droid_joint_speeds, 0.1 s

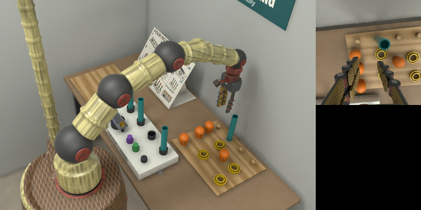R joints -19 48 18 52 0 62 9, 763 255 980, -2 0 -100, 17 -98 0, 40. Torso joints 295. Base. Camera 27 -809 2144, 25 68 -69, 95 -31 4

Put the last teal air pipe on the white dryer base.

[0.15, 0.41, -0.21, -0.41, 0.00, 0.21, -0.15, 0.69, 0.000, 0.000, 0.000, 0.00]
